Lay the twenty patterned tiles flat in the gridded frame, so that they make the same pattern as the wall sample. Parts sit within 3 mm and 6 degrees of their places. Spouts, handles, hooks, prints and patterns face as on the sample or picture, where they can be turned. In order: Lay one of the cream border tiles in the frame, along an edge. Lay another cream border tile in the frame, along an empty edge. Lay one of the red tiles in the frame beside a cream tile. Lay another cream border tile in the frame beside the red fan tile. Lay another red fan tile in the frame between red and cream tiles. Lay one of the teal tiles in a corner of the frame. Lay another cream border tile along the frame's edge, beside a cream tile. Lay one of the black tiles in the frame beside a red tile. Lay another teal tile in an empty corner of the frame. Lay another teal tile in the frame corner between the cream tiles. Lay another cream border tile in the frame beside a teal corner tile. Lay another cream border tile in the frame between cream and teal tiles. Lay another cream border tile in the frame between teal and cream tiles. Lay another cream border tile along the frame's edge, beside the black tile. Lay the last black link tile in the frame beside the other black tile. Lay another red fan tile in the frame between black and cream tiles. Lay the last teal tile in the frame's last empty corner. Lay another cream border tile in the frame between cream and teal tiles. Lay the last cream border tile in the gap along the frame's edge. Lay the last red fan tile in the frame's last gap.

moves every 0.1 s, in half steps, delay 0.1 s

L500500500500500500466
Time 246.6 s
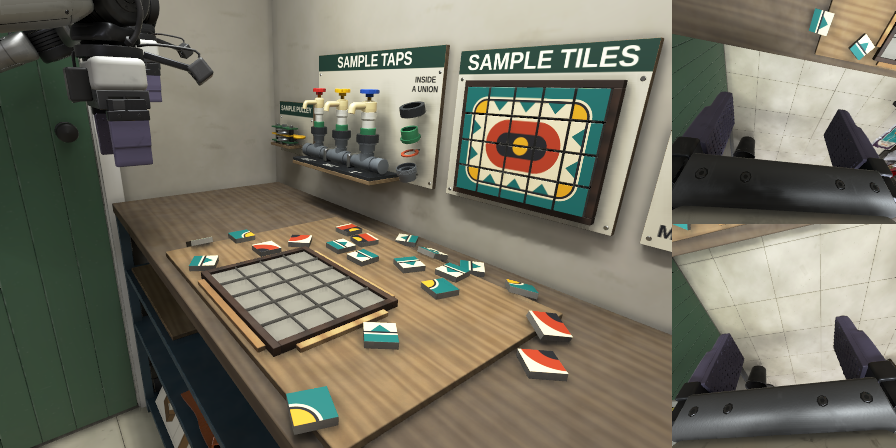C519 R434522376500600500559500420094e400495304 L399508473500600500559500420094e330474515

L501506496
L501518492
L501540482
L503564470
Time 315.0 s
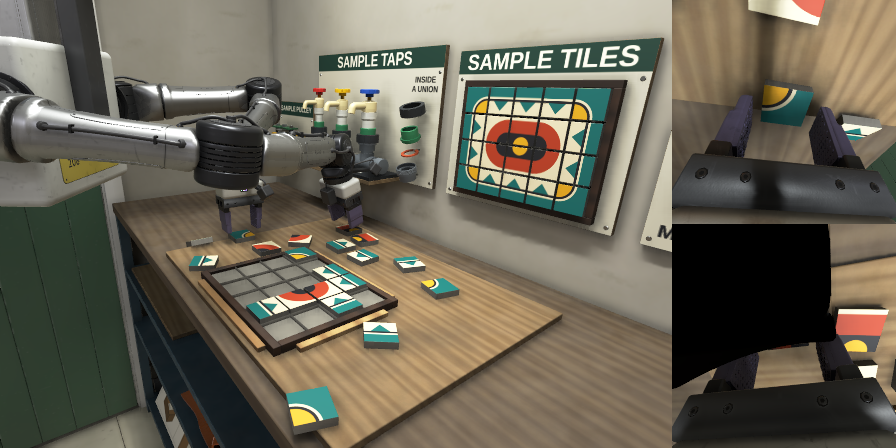C519 R509577486522596517560500420060e458525408 L446578472500600500418500443060e449507550

R513514508498504500500
R513516508
R509514506
R504510503
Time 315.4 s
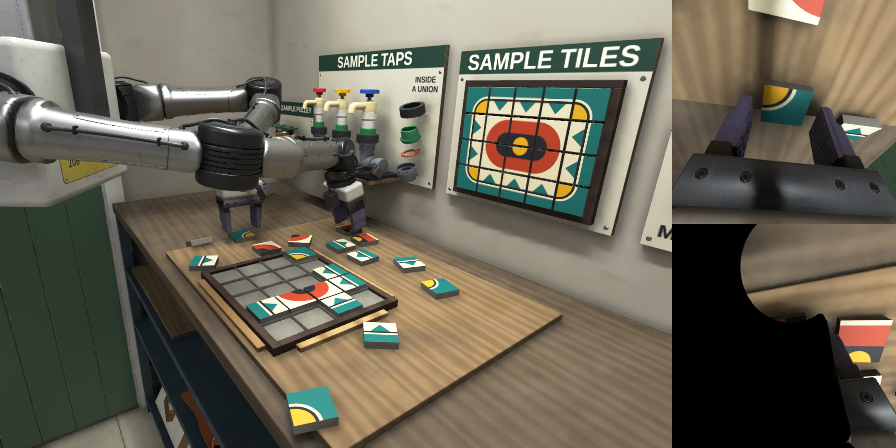C519 R511580488522596516559500419060e457526412 L446578473500600500418500443060e449507550

R502508500500500500479
hold
R500504500
hold
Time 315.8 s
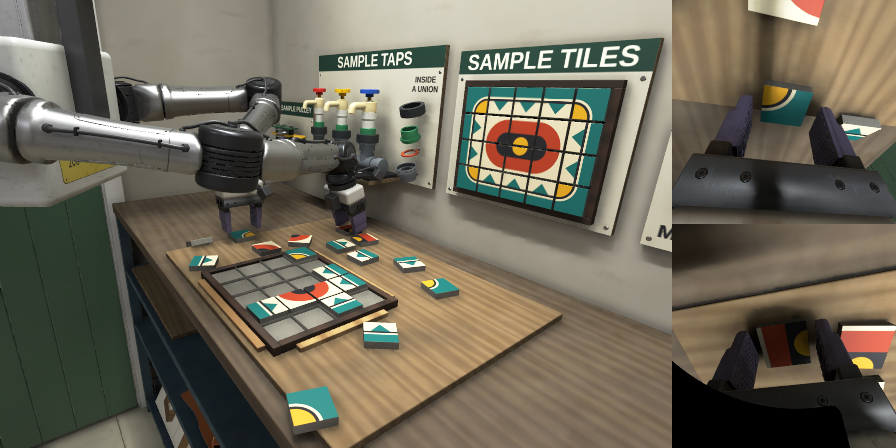C519 R511581488522596516559500419058e457527412 L446578472500600500418500443060e449507550

hold
hold
R500498500
R498496500
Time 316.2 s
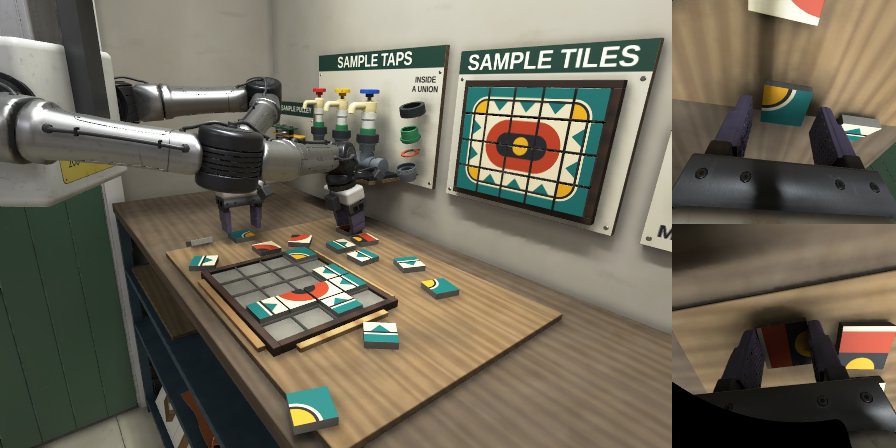C519 R511582488522596516559500419047e457527412 L446578472500600500418500443060e449507550

R496488497500500500492e503488494
R492474490500498500500e504476476
R483458479500494500500
R470452452496482501500
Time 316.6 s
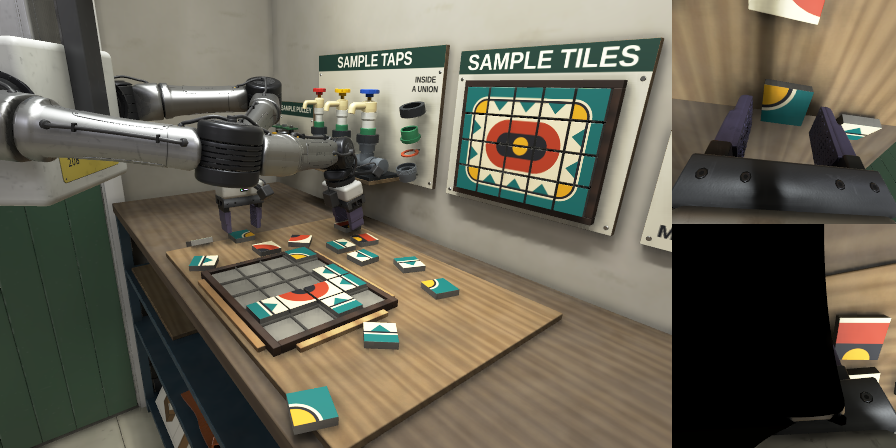C519 R509576486522596516561500420047e458523408 L446578473500600500418500443060e449507550

R458454426493466503500
R453468400493450505500
R450484383493438507500e491488370
R451496376493432507500e481492369
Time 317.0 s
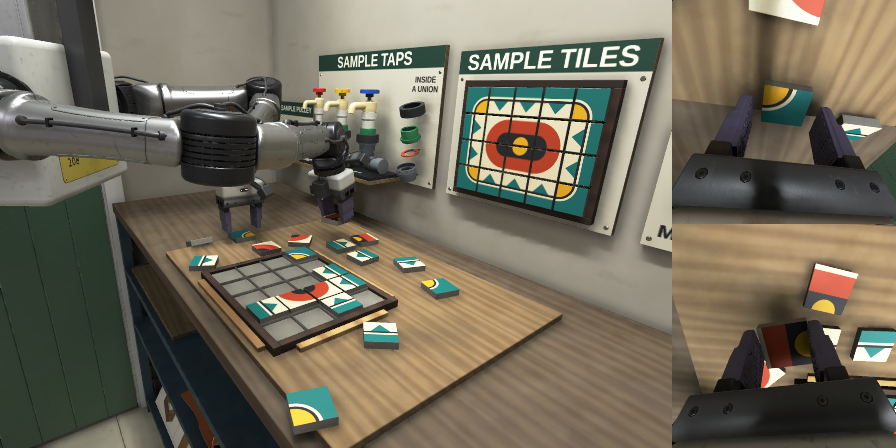C519 R500570467514597518583498444047e458519385 L446578472500600500418500443060e449507550

R453498376495430505500e473496377 Le500492498
R453500376497428506500e464500380
R453500376499428504500e459500389
R453502376501428504500e450506392
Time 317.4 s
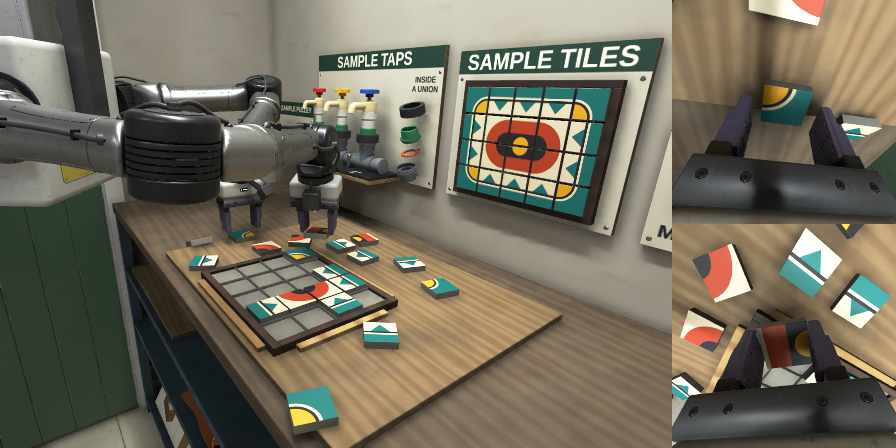C519 R490569441502598520600500492047e451519359 L446578473500600500418500443060e449506550

R455502378505428505500e443506396
R455508378507430505500e438506402
R457512385508434503500e436508412
R464516406508446501500e447508434
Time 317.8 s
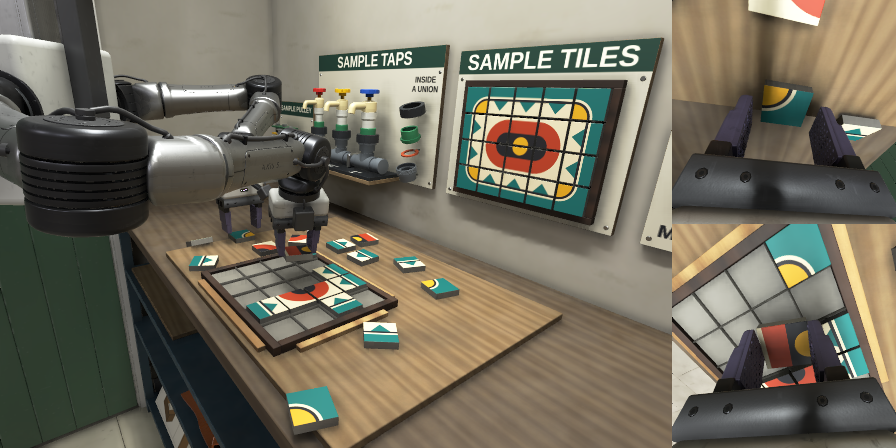C519 R480571416489597522591501541047e439520339 L446578472500600500418500443060e449506550

R474518430506460501500
R487520461504476501500
R495518485502490500500
hold
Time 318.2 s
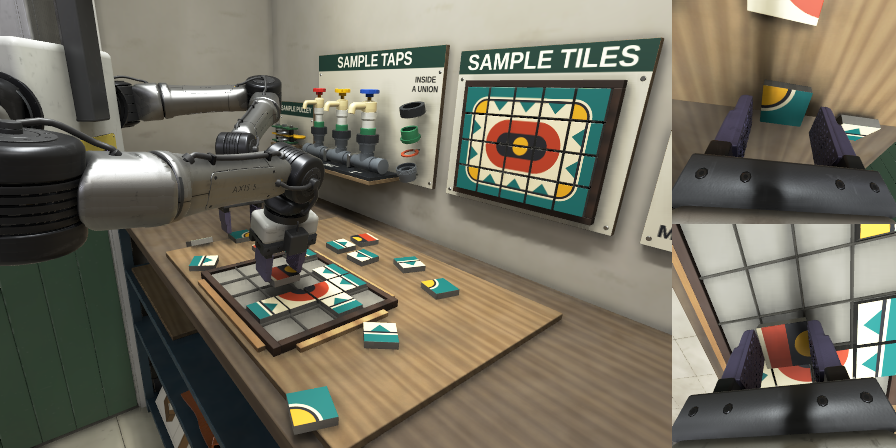C519 R476574406484596522581500559047e433522332 L446578472500600500418500443060e449506550

R500504498
hold
hold
R500510502 L498508500
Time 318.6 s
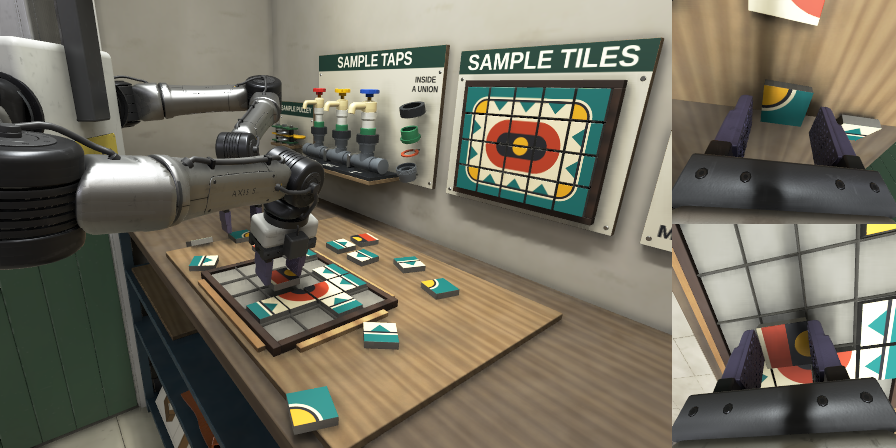C519 R476575405484596522581500559047e433522332 L446578472500600500418500443060e449506550

R500518502500498500500 L498516500502502500500
R500518502 L498518500
R500514500 L500514500
R500510498 L502510500
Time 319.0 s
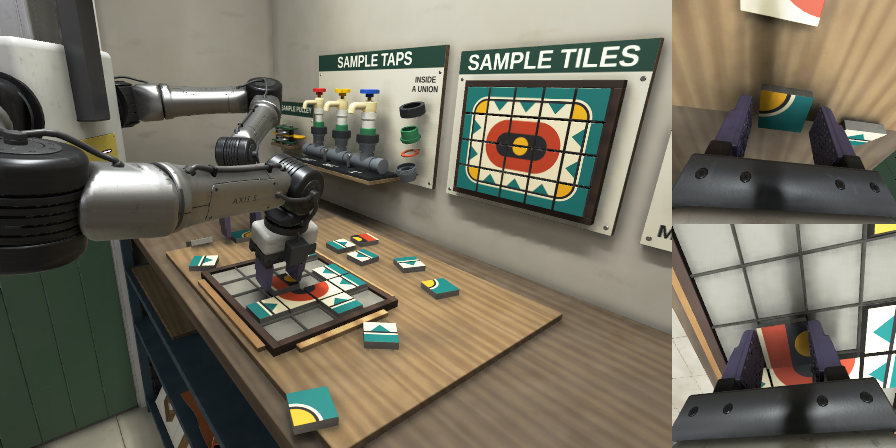C519 R476578406484596522580500559047e433524332 L446581472500600501417500444060e450508549

R500506500500500500510 L502506500500500500479
R500504500500500500507 L500504500
hold
L500502500
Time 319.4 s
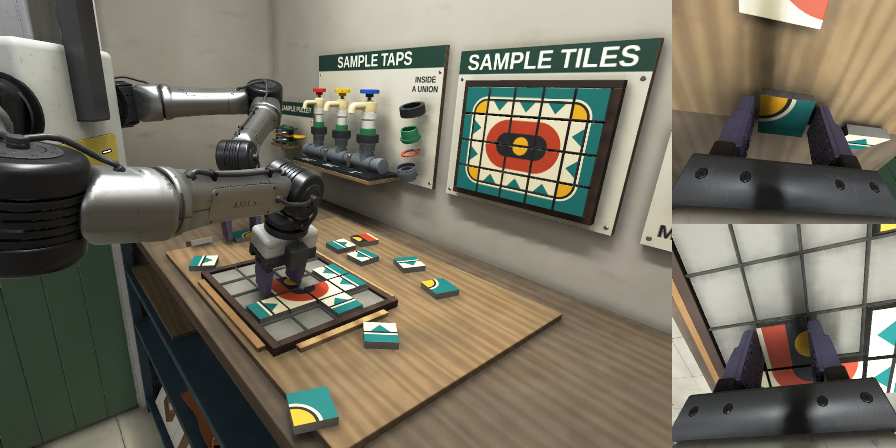C519 R476579406484596522580500559053e433524333 L446582472500600501417500444047e450509549

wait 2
L500500500500500500491
R500498500 L500498500
R500494500 L500492500
R503484496 L500476498
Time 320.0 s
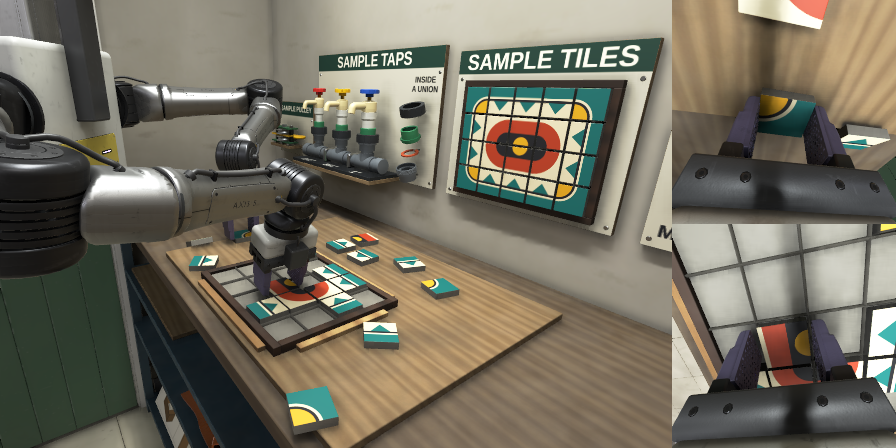C519 R476579406484596522580500559054e433524332 L446582472500600501417500444047e450509549

R504474491498502500506 L501462492
R507470473496504499500 L502456476
R513470451494508499500 L505458458
R520480424491512496500 L507472438500498500500
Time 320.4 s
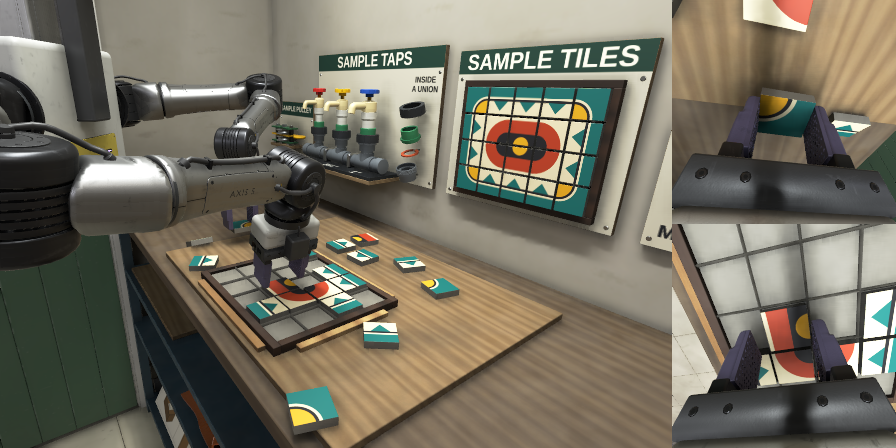C519 R478573400485597520582501557060e431521330 L447574468500600501417500444047e451504546

R525490405489514496500e467480468 L508486422
R526498397489514496500 L507496416
R527500395489514496500 L509500414e517498416
R528500397489514494500 L509500416498498500500
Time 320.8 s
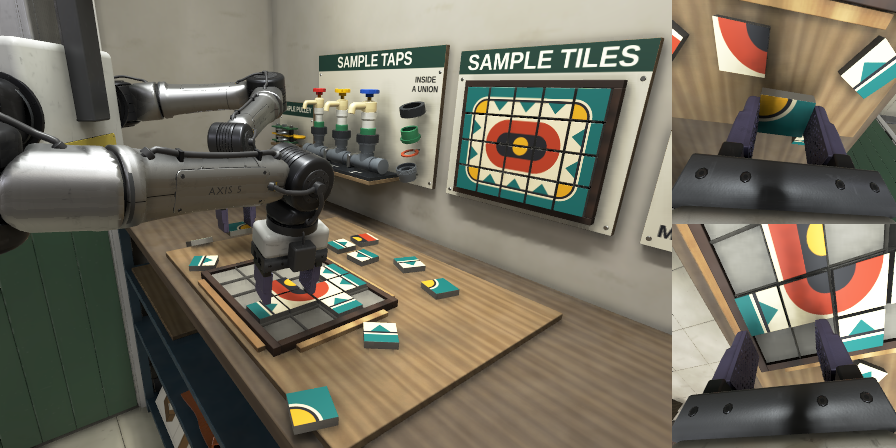C519 R483572379490599514588502548060e424518323 L448572451500600501418500443047e455504529

R528500397487516494500 L509500416
R526500397487516494500 L509500416
R526500397489514494500e478488484 L509500416
R526504399489514494500 L508504418500498500500
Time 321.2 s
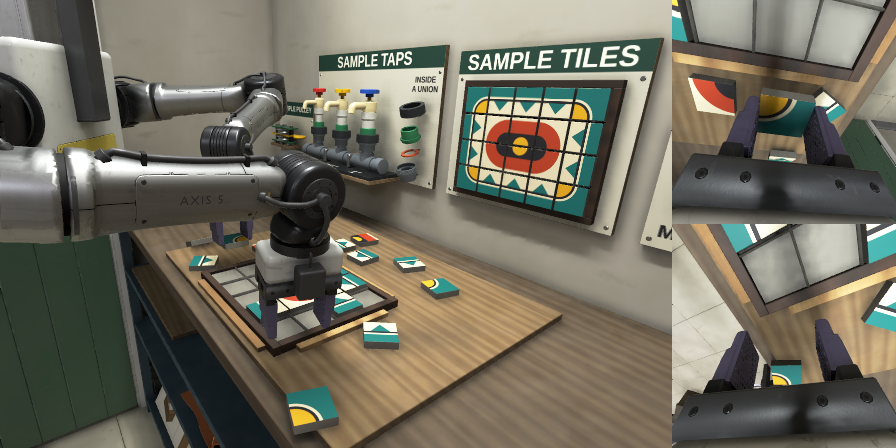C519 R489572358495600506593502538060e418517319 L450572433500600500418500442047e456506512

R525510403489514492500 L508508420
R520518420491512494500 L507512436
R516522442495510495500 L504514454
R509524471496506497500 L504516476
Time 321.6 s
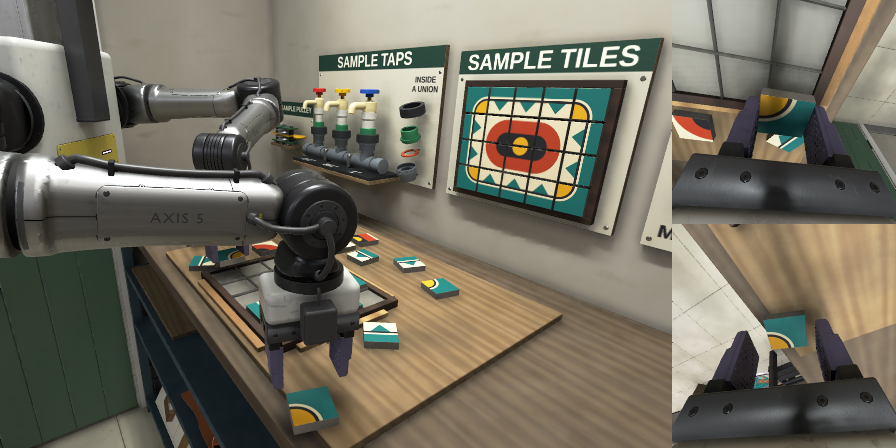C519 R494575340499600501596500529060e416518318 L451574419499600500419500441047e455509498

R504520489 L502514490
L500508498
R500504500
hold
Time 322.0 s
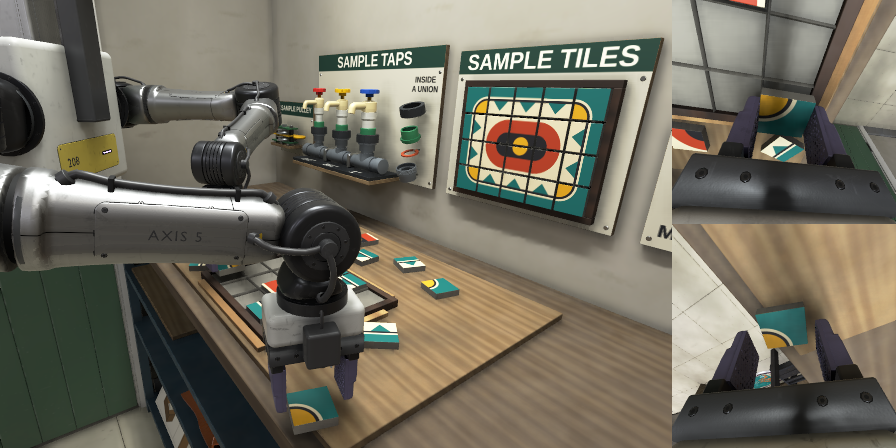C519 R494578339500600500596500528060e416518318 L452576418500600500419500441047e455511497

hold
R500508502 L500508502
R500516502 L500516502e500504500
R500518500 L500518502e500504500
R500514500 L500512500e500504500
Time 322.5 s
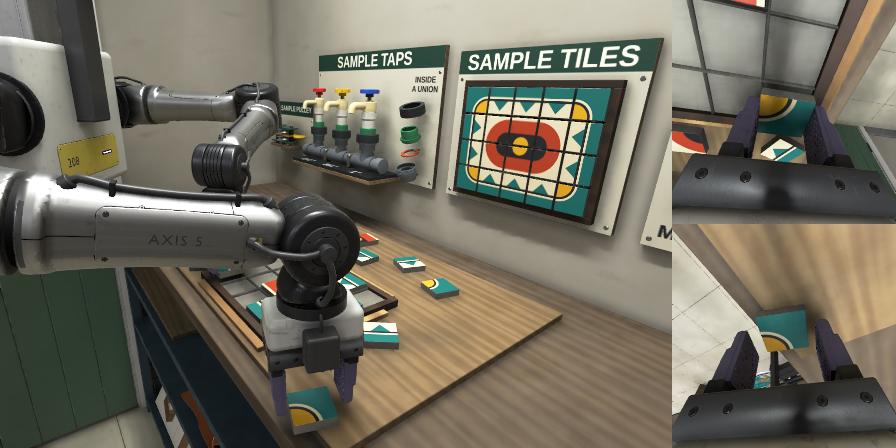C519 R494580339500600500596500528060e416519318 L452578418500600500419500441047e455511497

R502510500 L498510500e500504498
R502506500500500500479 L498506500500500498510
R500504500 L500504500500500498507
R500504500
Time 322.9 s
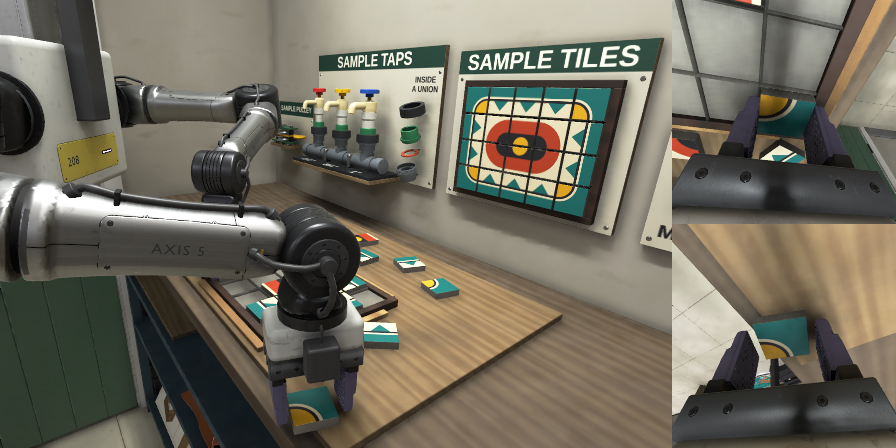C519 R494582339500600500596500528060e417520319 L451580418500600500419501441047e455512496

L500502500
hold
hold
hold
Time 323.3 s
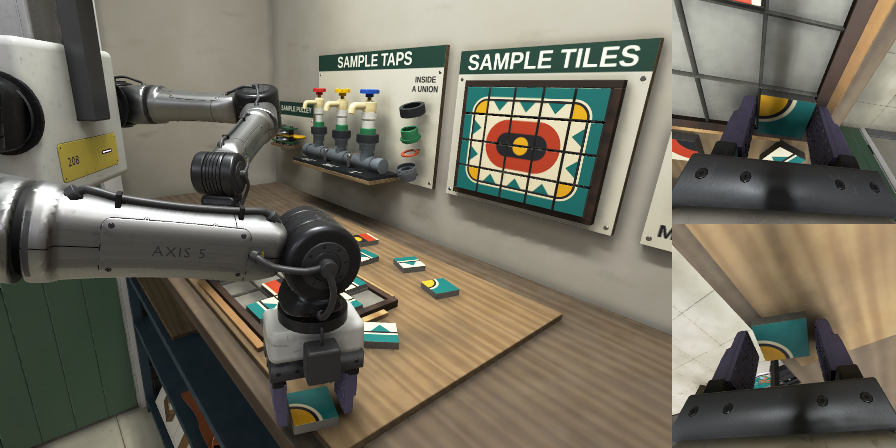C519 R494582339500600500596500528059e417520319 L451581418500600500419501441054e455512496

R500496500 L500496500
R500490502 L500492500
R501474504500502498500 L502484502
R503460509500506498491 L505474509500500500506
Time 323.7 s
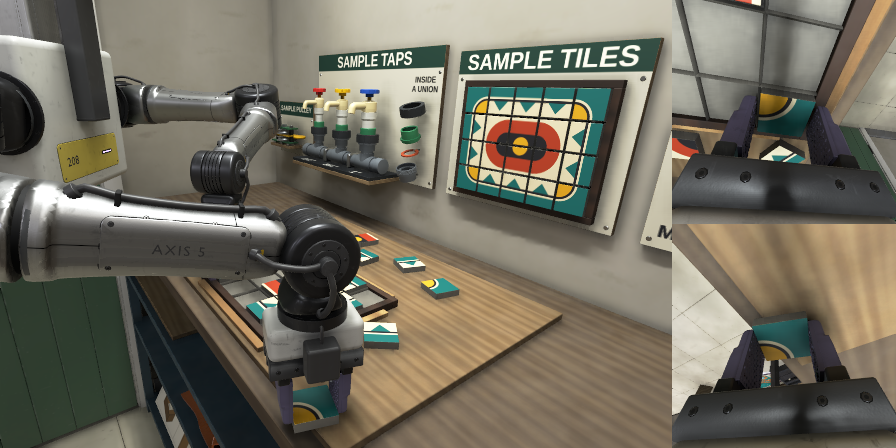C519 R494581339500600500596500528047e416519318 L451580418500600500419501441054e455511497

R509454528500518500500 L511466528
R517458554500530502500 L519462552
R528472584500546500500 L529464578
R535486602500558500500e554494540 L535468598e504470594
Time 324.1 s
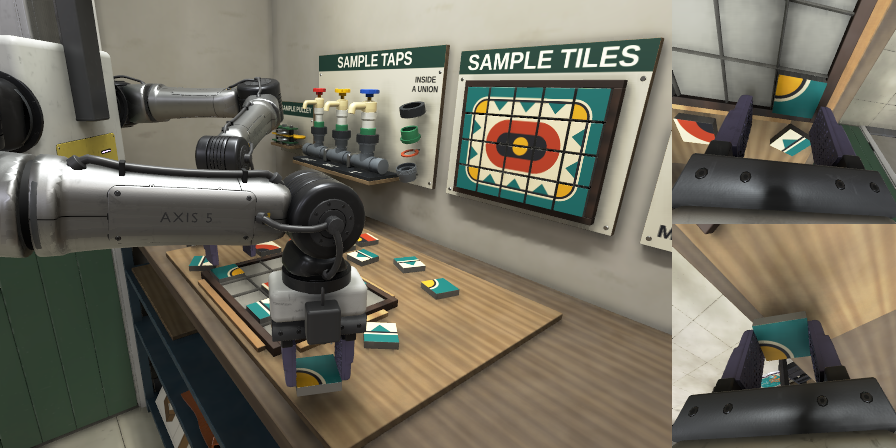C519 R496572347500600500599500512047e421517321 L454572425501600500419501441060e456506508

R535498610500564500500e560496549 L538474604
R535498610500564500500e561502556 L540476607
R535500612502566500500e559504559 L538476606
R535502612502566500500e559504565 L538476604
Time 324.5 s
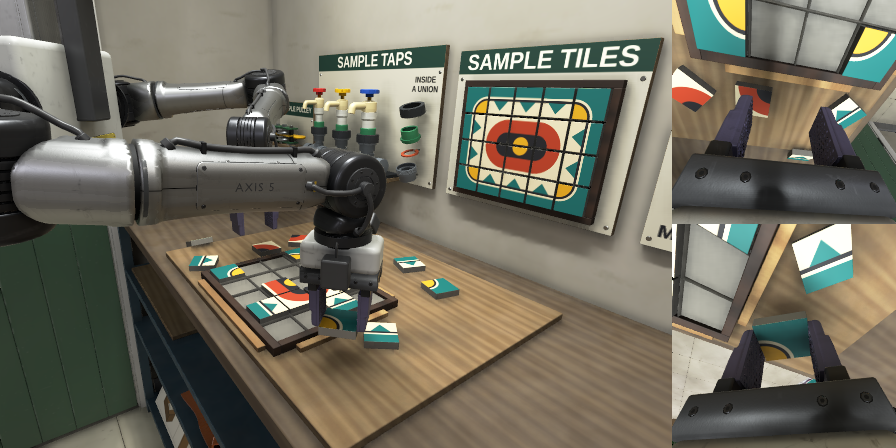C519 R504571370500600499594500466047e434517333 L462567448501600500419500441060e455501530

R535504610500564500500e558506571 L537476602
R532506603500560500500e554508573 L537476598
R528512584500550498500e540508560 L530478583
R520518560500538498500 L522484561
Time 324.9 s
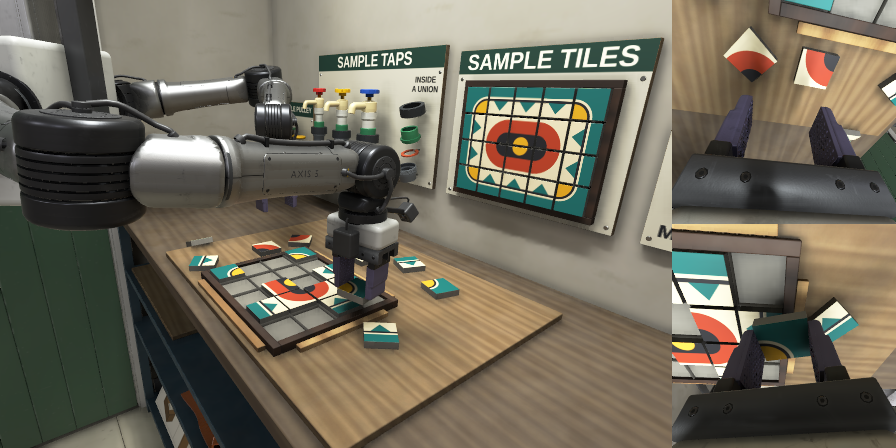C519 R511572393500600500570500429047e445519347 L470561469501600500419500441060e449499548

R511516532500522500500 L511490530
R504514513500510500500 L504494511
hold
R500504498
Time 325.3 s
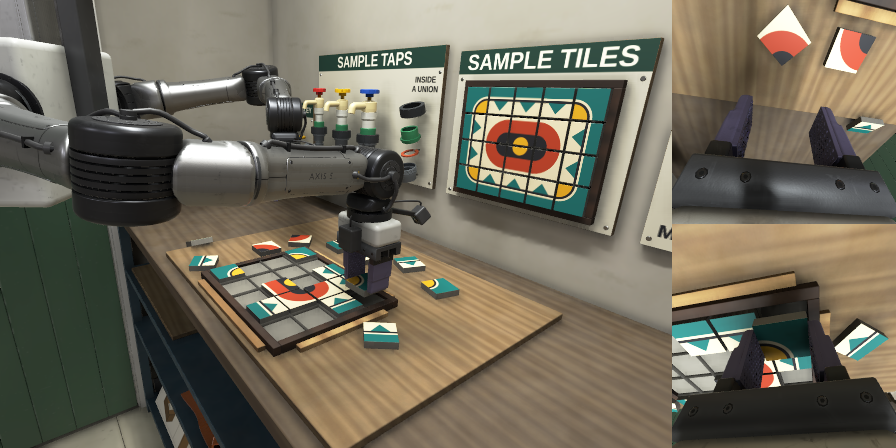C519 R513576399500600500559500419047e447520351 L472559475500600500419500441060e448498552

hold
hold
R500504498
R500510498500500502500
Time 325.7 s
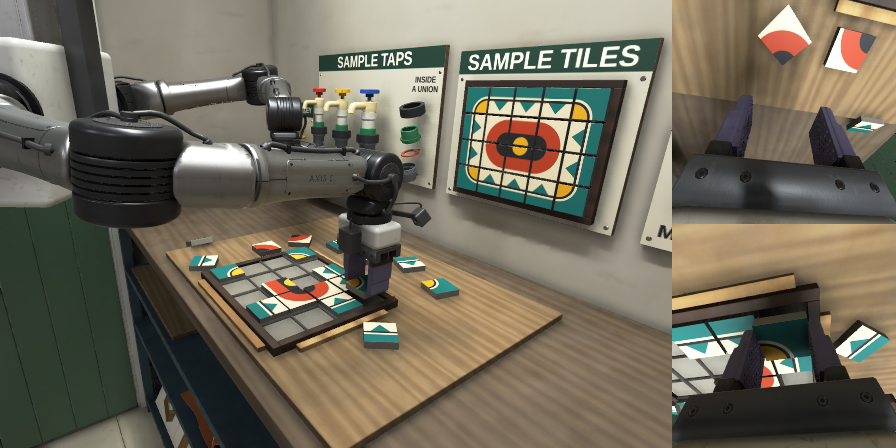C519 R513576399500600500559500419047e447520351 L472559475500600500419501441060e448498551

R500514498
R500512500
R500508500
R500506500500500500510
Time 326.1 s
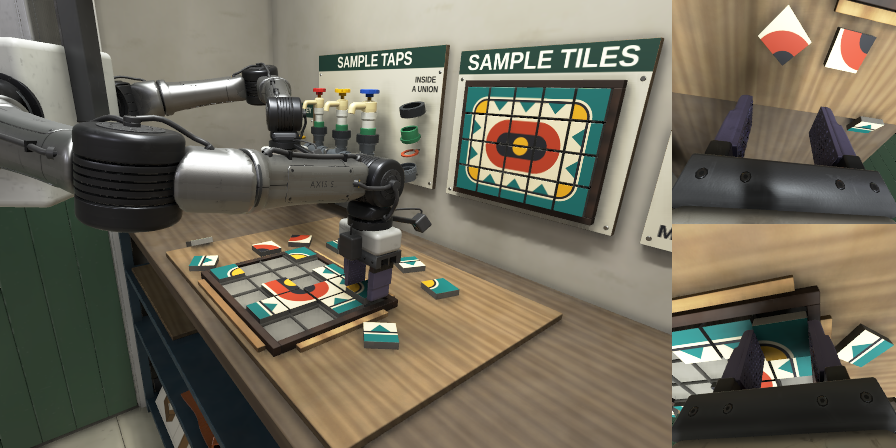C519 R513579399499600500559500419047e447522352 L472559475500600500419501441060e448498551

R502504500500500500507
R502502500
R500502500 L502500500
hold
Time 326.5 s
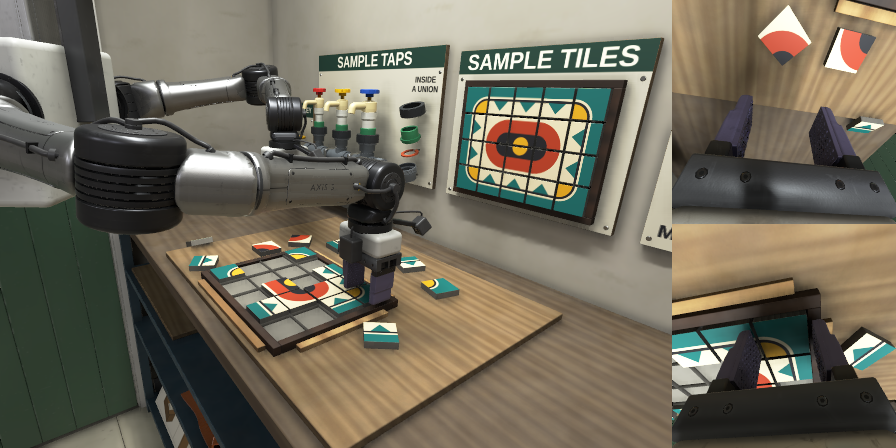C519 R514579399499600500559500419057e448522352 L472559475500600500419501441060e448498551

hold
hold
R500498500
R500494500
R502486502
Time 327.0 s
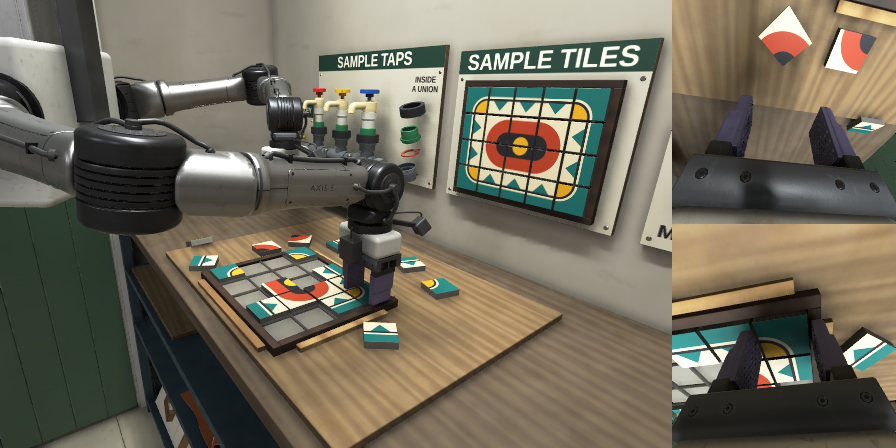C519 R513579399499600500559500419054e447522352 L472560475500600500419500441060e448498551

R505480507500502498506
R516476523501506496500
R529478542501512496500
R543484565501518494500
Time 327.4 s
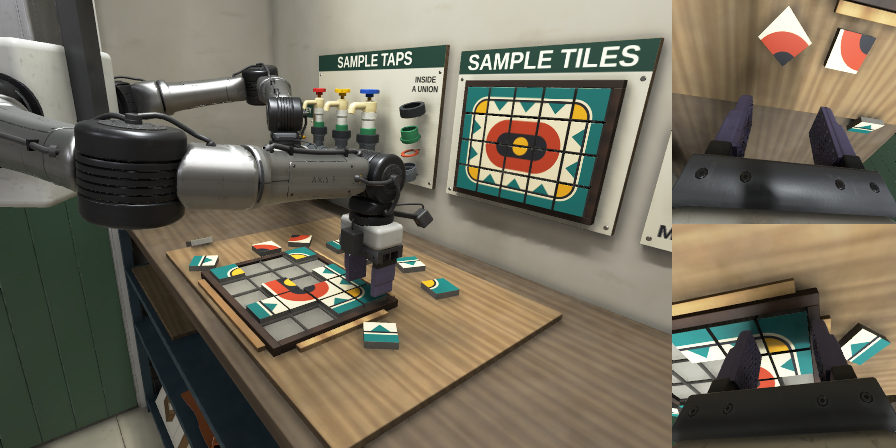C519 R516575402501600500557499418054e450520356 L472560475500600500419500441060e448498551

R553492580503520492500
R558498587504522491500e532496593
R558502585504524491500
R558504585504524491500
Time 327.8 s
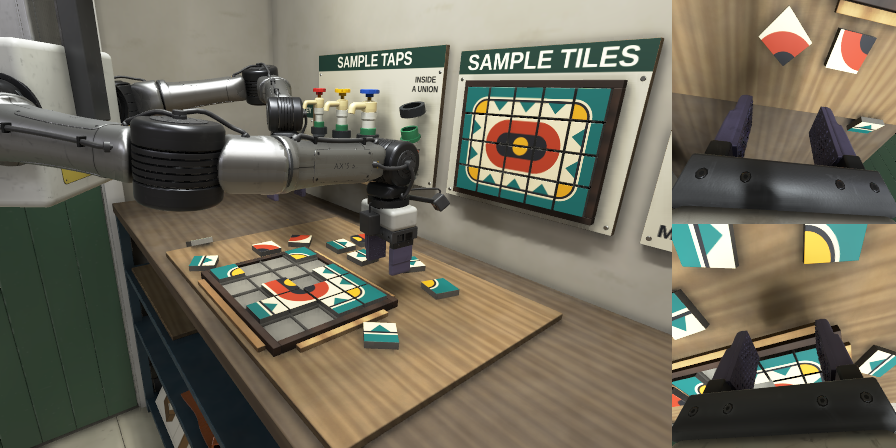C519 R527574418506600502543499410060e457520375 L472559475500600500419501441060e448498551

R555508581506522491500
R545514567503518492500
R534518549503514494500
R519516528
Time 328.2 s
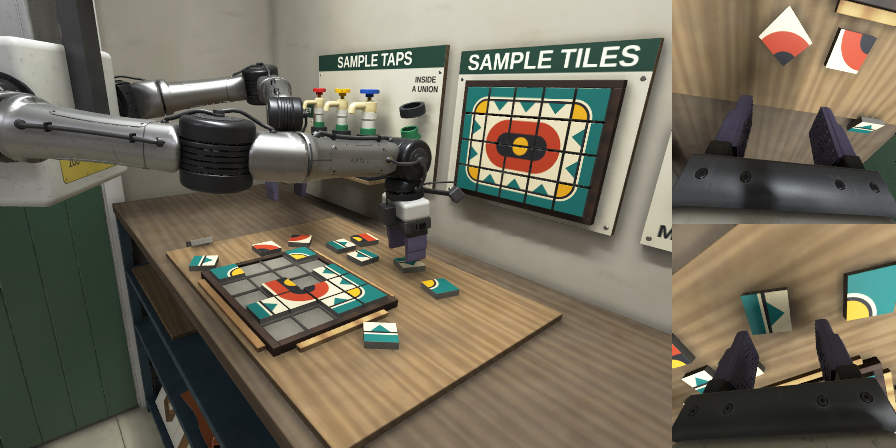C519 R537576434512599503529500404060e459522398 L472559475500600500419501441060e448498551

R508514510500502498500
hold
hold
R500500500
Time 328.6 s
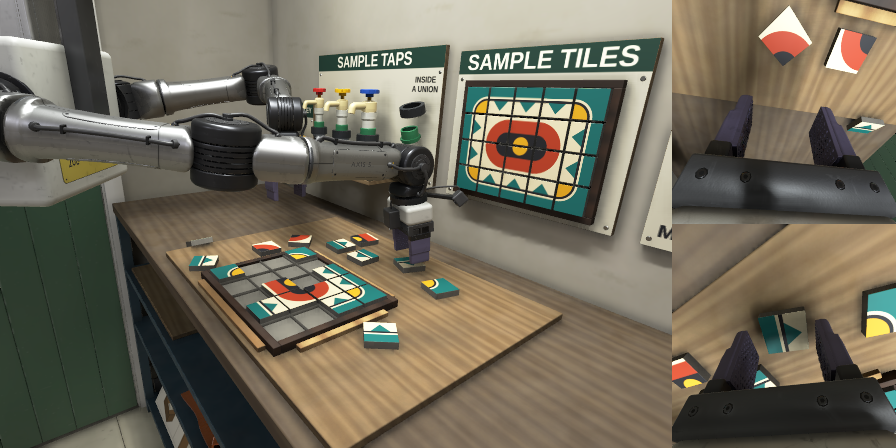C519 R539578436513599504528500404060e459523401 L472559475500600500419501441060e448498551

hold
R500502500
R500508500
R500516500500502498500
R500518502
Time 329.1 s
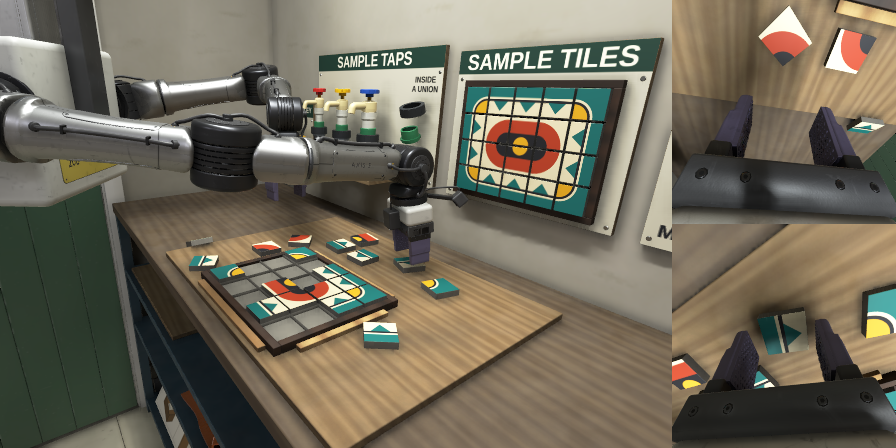C519 R539579436513599504527500404060e459524401 L472559475500600500419501441060e448498551

R500514500500500500500
R502508500
R502506500500500500479
R500504500
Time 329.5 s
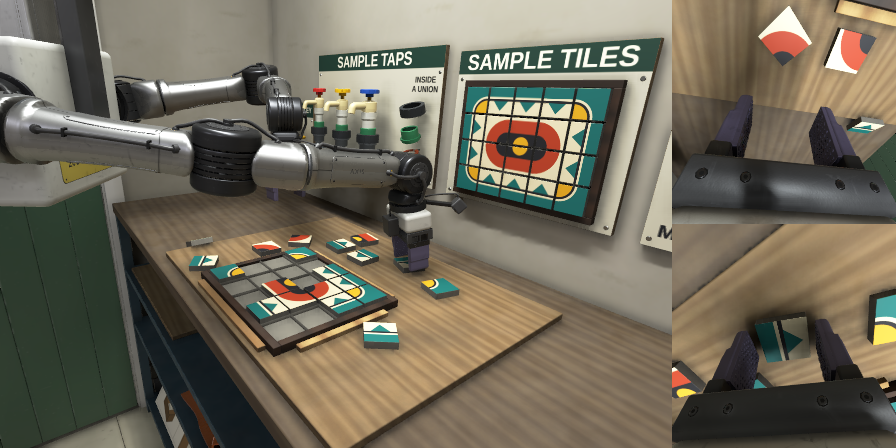C519 R539582436513599504527500404060e458526403 L472559475500600500419501441060e448498551

R500504498
hold
hold
hold
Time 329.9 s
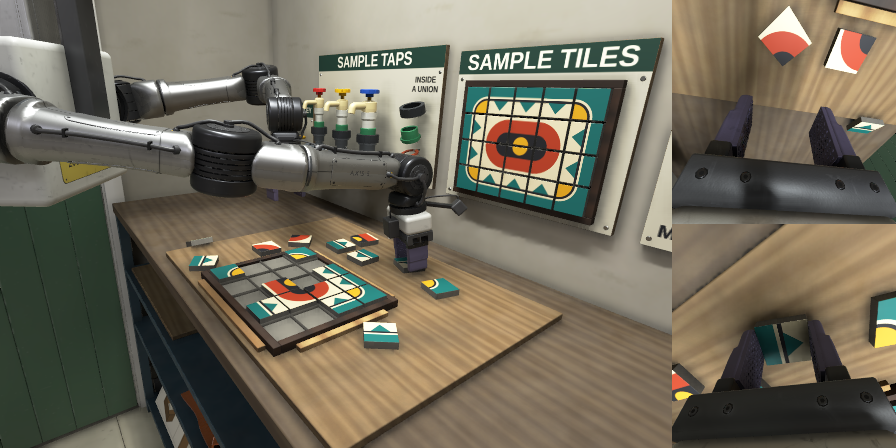C519 R539582436514599504527500404047e458526403 L472559475500600500419500441060e448498551

hold
R500496500500500500491
R498490500
R496474499
R492460501500498500500
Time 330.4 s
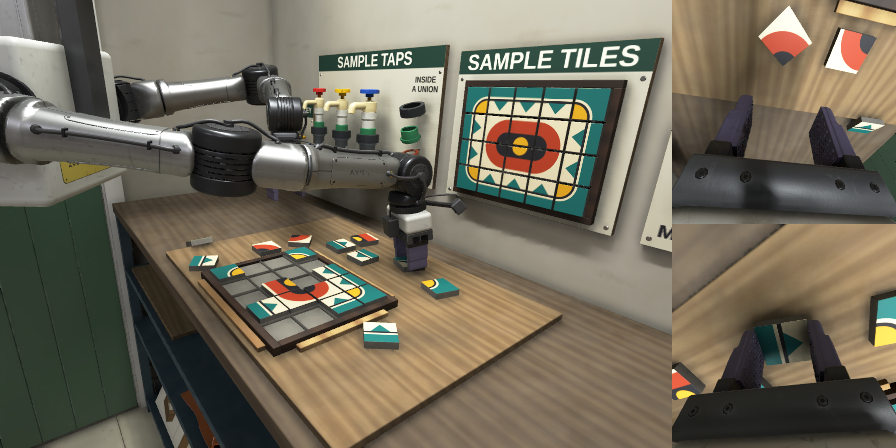C519 R539581436514599503527500404047e459525401 L472560475500600500419501441060e448498551

R476454500500494500500
R452458498500492500500e499474413
R426472495500490500500e494476397
R408486494502486502500e488484398
